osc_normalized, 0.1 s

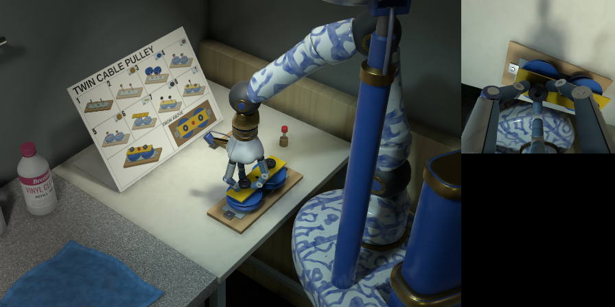R 262 255 83, 0 -1 -100, 35 -94 0, 31, tips 0 -24 146, 20 11 146, -21 11 145. Base. Camera -831 706 1130, 73 -28 -63, -35 -94 0

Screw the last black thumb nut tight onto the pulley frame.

[-0.001, 0.001, 0.006, 0.000, -0.004, 0.345, 0.56, 0.000, 0.000, 0.000, 0.000, 0.000, 0.000, 0.000, 0.000, 0.000, 0.000, 0.000, 0.000]
